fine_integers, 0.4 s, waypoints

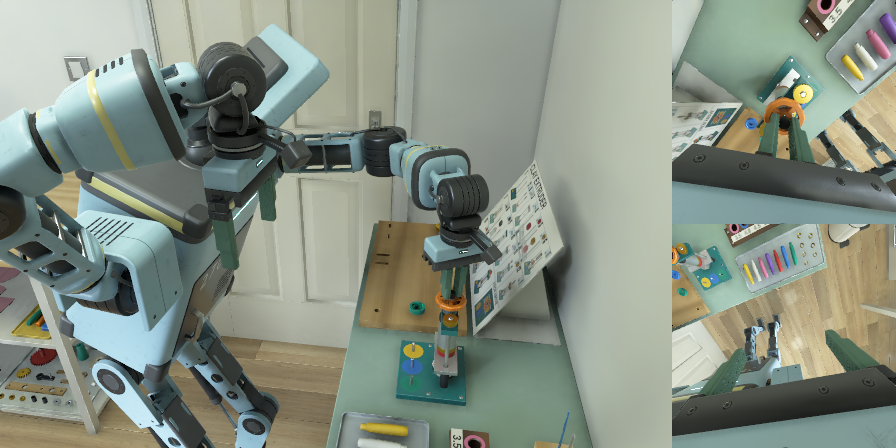R 328 -281 509, 0 0 -100, 0 -100 0, 110. L 573 38 226, -1 0 -100, -81 -58 0, 15. Base. Camera 633 -846 904, -27 81 -52, 95 30 -2
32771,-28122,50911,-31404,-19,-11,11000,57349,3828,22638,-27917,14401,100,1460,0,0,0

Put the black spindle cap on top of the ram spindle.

32768,-28129,50889,-31407,-19,-7,11000,57353,3825,22221,-27921,14392,86,2960,-5,13,1
